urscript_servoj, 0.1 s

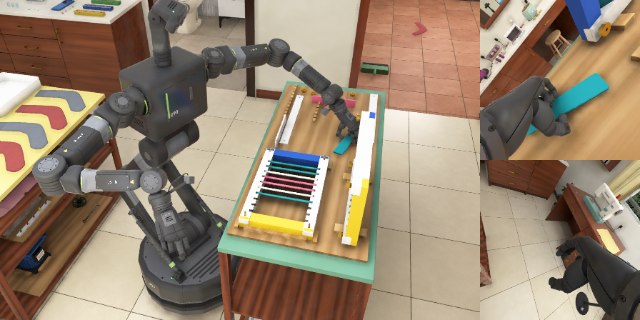R joints 62 77 -64 118 50 -73 66, 454 -389 141, 0 0 -100, 93 -37 0, 50, tips 15 14 124, 24 79 126, 6 80 126, -10 40 66, -21 39 59. L joints 66 75 -86 75 83 -31 10, 502 550 19, 0 0 -100, -100 -10 0, 23, tips 17 -20 107, 17 -72 108, 6 -44 69, -10 -40 61, -21 -39 55. Torso joints 295. Base. Camera 1181 -907 1171, -52 58 -63, 76 65 -3
servoj([1.0886, 1.3489, -1.1164, 2.0536, 0.8646, -1.2737, 1.1530]) # right
rq_move(121) # right
set_thumb([0.015, 0.014, 0.124]) # right
set_index([0.024, 0.079, 0.126]) # right
set_middle([0.006, 0.080, 0.126]) # right
set_ring([-0.010, 0.040, 0.066]) # right
set_little([-0.021, 0.039, 0.059]) # right
servoj([1.1506, 1.3043, -1.4988, 1.3036, 1.4407, -0.5394, 0.1740]) # left
rq_move(195) # left
set_thumb([0.017, -0.020, 0.107]) # left
set_index([0.017, -0.072, 0.108]) # left
set_middle([0.006, -0.044, 0.069]) # left
set_ring([-0.010, -0.040, 0.061]) # left
set_little([-0.021, -0.039, 0.055]) # left
set_torso([0.295])
set_base([0.000, 0.000, 0.0000])

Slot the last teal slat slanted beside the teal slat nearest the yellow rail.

rq_move(122) # right
servoj([1.1826, 1.3308, -1.4764, 1.3389, 1.4341, -0.5936, 0.1781]) # left
rq_move(234) # left
set_thumb([0.017, -0.027, 0.105]) # left
set_index([0.018, -0.066, 0.106]) # left
set_middle([0.006, -0.044, 0.067]) # left
set_ring([-0.010, -0.040, 0.059]) # left
set_little([-0.021, -0.039, 0.053]) # left
set_base([0.000, 0.000, -0.0001])
